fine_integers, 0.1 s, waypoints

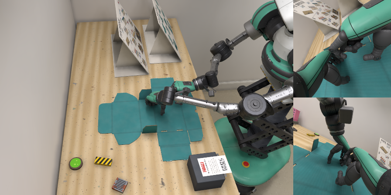R 611 71 50, 55 15 -82, 84 -12 53, 25, tips 17 19 107, 16 74 108, 6 44 75, -10 40 66, -21 39 60. L 670 79 17, 0 0 -100, -31 95 0, 55, tips 17 -12 125, 21 -82 125, 4 -82 125, -12 -85 121, -27 -87 109. Base. Camera 842 916 1001, -9 -68 -73, -99 12 2
61100,7127,4998,20311,18738,7650,2511,1659,1895,10663,1630,7442,10777,617,4371,7464,-1005,4002,6577,-2087,3932,5965,67026,7883,1724,4866,-30986,24,5492,1680,-1229,12451,2145,-8198,12545,448,-8244,12487,-1231,-8462,12149,-2748,-8660,10890,0,0,0

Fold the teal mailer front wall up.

56065,7540,6864,19187,20772,5552,2410,1654,1892,10662,1615,7452,10780,618,4373,7474,-1016,4021,6626,-2044,3930,5988,67111,8251,170,4965,-30947,-244,5822,1541,-1119,12502,2056,-8399,12581,356,-8434,12490,-1234,-8446,12147,-2741,-8756,10931,-3,34,4
